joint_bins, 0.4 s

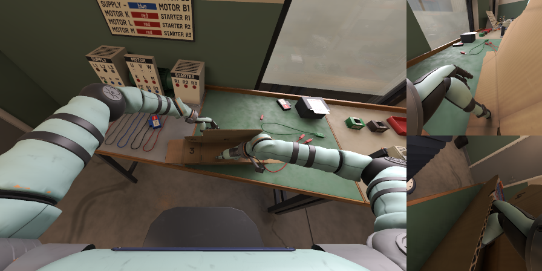R joints 43 56 -68 115 67 -42 -18, 391 -110 861, 34 1 -94, -1 100 0, 60, tips 12 -11 102, 13 88 103, 5 36 63. L joints 91 22 -124 58 7 47 107, 489 -40 906, -51 -35 -79, -56 83 -1, 55, tips 9 4 104, 13 -89 104, 5 -37 63. Torso joints 311. Base. Head 0 50. Camera 97 -1 1431, 59 0 -80, 0 -100 0

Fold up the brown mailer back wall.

127 128 128 129 127 128 129 145 128 128 128 128 128 128 128 128 128 106 139 149 110 157 127 144 165 131 131 127 128 128 128 128 128 128 128 128 128 128 128 128
